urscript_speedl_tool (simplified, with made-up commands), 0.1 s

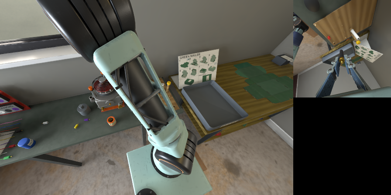R 43 497 455, 72 65 23, -15 -18 97, 18. Base. Camera 1537, 0 79 61, 100 0 0

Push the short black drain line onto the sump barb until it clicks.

speedl(in_tool([0.090, -0.085, -0.190, -0.20, -0.27, -0.67]), a=5)
rq_move(255)
set_base([0.000, 0.000, 0.00])
